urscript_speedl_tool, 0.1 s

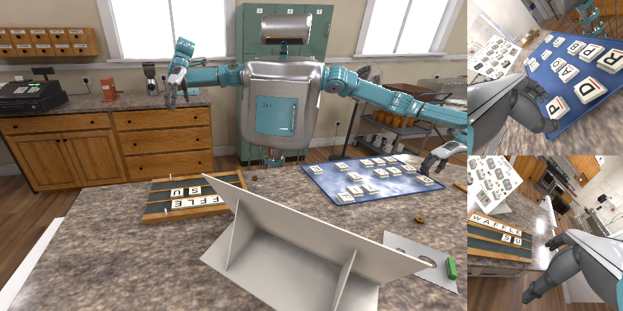R -219 227 864, 0 100 0, -34 0 -94, 96, tips 15 -12 123, 21 106 124, 4 106 125. L 816 486 749, 0 100 0, 98 0 21, 51, tips 15 -14 125, 22 -80 126, 4 -80 125. Base. Camera 542, 0 48 88, 100 1 0

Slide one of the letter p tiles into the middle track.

speedl(in_tool([0.000, 0.000, 0.000, 0.00, 0.00, 0.00]), a=5) # right
rq_move(0) # right
set_thumb([0.000, 0.000, 0.000]) # right
set_index([0.000, 0.000, 0.000]) # right
set_middle([0.000, 0.000, 0.000]) # right
speedl(in_tool([0.000, 0.000, 0.000, 0.00, 0.00, 0.00]), a=5) # left
rq_move(118) # left
set_thumb([0.000, 0.000, 0.000]) # left
set_index([0.000, 0.000, 0.000]) # left
set_middle([0.000, 0.000, 0.000]) # left
set_base([0.003, -0.007, 0.00])
